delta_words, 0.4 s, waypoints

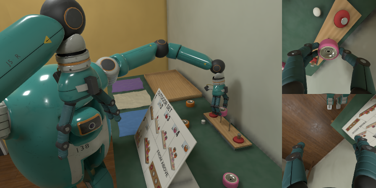R -132 255 362, 1 100 0, 57 -1 82, 126, tips 0 -75 146, 12 74 147, -12 74 147. L 376 568 910, 12 98 -15, 77 0 64, 48, tips 0 33 145, 12 -32 147, -12 -33 147. Base. Camera 667, -4 43 90, 100 9 0

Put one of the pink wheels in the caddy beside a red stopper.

R right 0 tipright 1 L down 10 cw 1 close 14t500492498i500507499m500508499 B500500500
